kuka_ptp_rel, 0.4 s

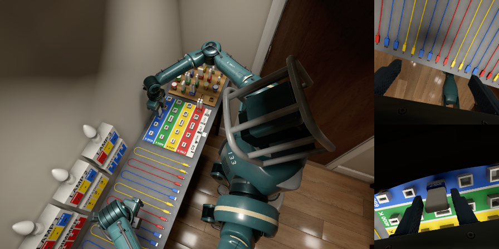R joints 90 43 -100 88 90 -80 52, 514 -228 85, 0 0 -100, -11 -99 0, 46. L joints -26 125 29 114 118 -76 37, 394 314 234, 0 0 -100, 0 -100 0, 110. Torso joints 420. Base. Camera 169 322 1045, 16 -46 -87, -96 -27 -4

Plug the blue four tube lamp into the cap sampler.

R: PTP_REL {A1 8.03, A2 4.29, A3 2.32, A4 3.65, A5 5.11, A6 -8.03, A7 -0.95}
L: PTP_REL {A1 0.04, A2 0.06, A3 0.03, A4 -0.02, A5 0.07, A6 -0.04, A7 0.01}
